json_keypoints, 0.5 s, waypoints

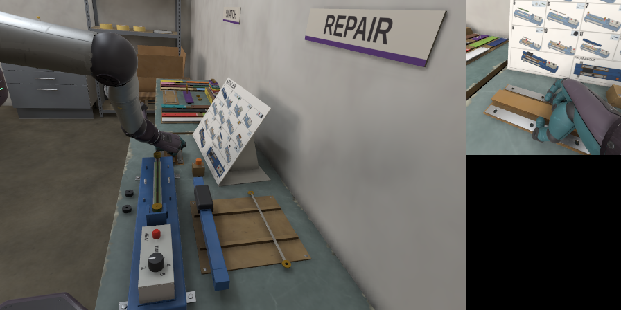R 532 381 11, 2 57 -82, 100 1 3, 23, tips 17 21 107, 16 72 108, 7 45 63, -10 43 56, -22 42 51. Base. Camera 497 -621 511, 25 86 -45, 97 -24 8
{"arm": {"points": [529.8, 312.8, 110.2, 510.2, 380.3, 10.6, 553.1, 380.9, 11.8], "thumb": [16.6, 20.5, 107.2], "index": [16.5, 72.1, 108.4], "middle": [6.5, 44.8, 63.0], "ring": [-10.0, 43.0, 55.8], "little": [-21.9, 41.8, 50.7]}, "base": [0.0, 0.0, 0.000]}

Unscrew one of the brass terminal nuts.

{"arm": {"points": [530.4, 274.0, 201.9, 511.8, 342.6, 103.0, 552.0, 336.1, 99.4], "thumb": [16.6, 21.6, 106.2], "index": [16.3, 71.6, 108.4], "middle": [6.6, 43.0, 72.5], "ring": [-10.0, 40.4, 63.6], "little": [-21.1, 39.8, 57.0]}, "base": [-0.1, -0.1, 0.000]}
